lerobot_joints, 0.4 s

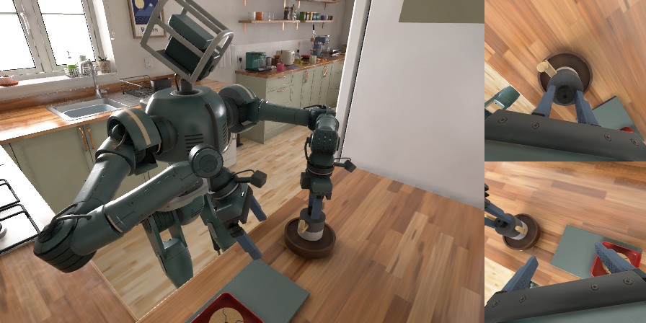R joints 66 52 -50 124 -108 87 31, 458 -158 170, 45 30 -84, 55 -84 0, 110. L joints 88 23 -81 89 -92 98 106, 481 66 119, 0 0 -100, 63 -77 0, 38. Torso joints 426. Base. Camera 738 -527 596, -59 66 -47, 74 67 0
{"right_j1.pos": 66.2, "right_j2.pos": 51.8, "right_j3.pos": -50.4, "right_j4.pos": 124.3, "right_j5.pos": -108.3, "right_j6.pos": 87.3, "right_j7.pos": 30.8, "right_grip.pos": 100, "left_j1.pos": 88.3, "left_j2.pos": 22.7, "left_j3.pos": -81.1, "left_j4.pos": 89.5, "left_j5.pos": -91.7, "left_j6.pos": 98.1, "left_j7.pos": 105.9, "left_grip.pos": 34, "t1.pos": 425.5, "forward.pos": 0.0, "left.pos": 0.0, "turn_left.pos": 0.0}

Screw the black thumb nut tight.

{"right_j1.pos": 66.2, "right_j2.pos": 51.8, "right_j3.pos": -50.4, "right_j4.pos": 124.3, "right_j5.pos": -108.3, "right_j6.pos": 87.3, "right_j7.pos": 30.8, "right_grip.pos": 100, "left_j1.pos": 88.3, "left_j2.pos": 22.7, "left_j3.pos": -81.1, "left_j4.pos": 89.5, "left_j5.pos": -91.7, "left_j6.pos": 98.1, "left_j7.pos": 105.9, "left_grip.pos": 0, "t1.pos": 425.6, "forward.pos": 0.1, "left.pos": 0.1, "turn_left.pos": 0.0}
